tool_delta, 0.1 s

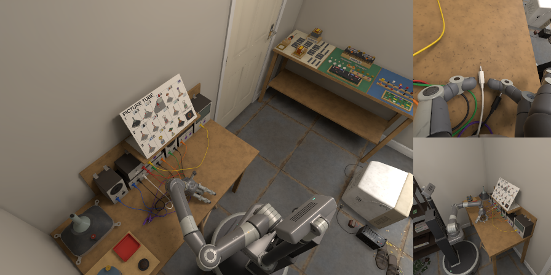R 46 1448 666, 49 79 38, 73 -13 -67, 21, tips 0 -23 158, 30 125 157, 0 21 160, -30 125 157. Camera 1460, 6 81 59, 100 -7 0

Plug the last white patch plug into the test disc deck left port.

R497499504500500500499t500500499i500501500m500500500r500500500
